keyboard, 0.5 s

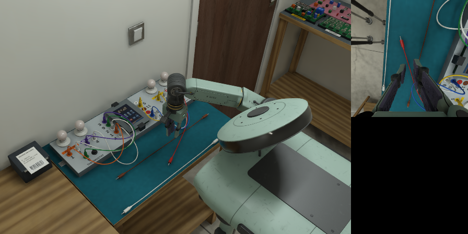R 43 1132 1061, 0 100 0, -82 0 57, 18. Base. Camera 2112, 3 70 71, 100 -5 0

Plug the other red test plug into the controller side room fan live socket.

> a3 f52 s40 q11
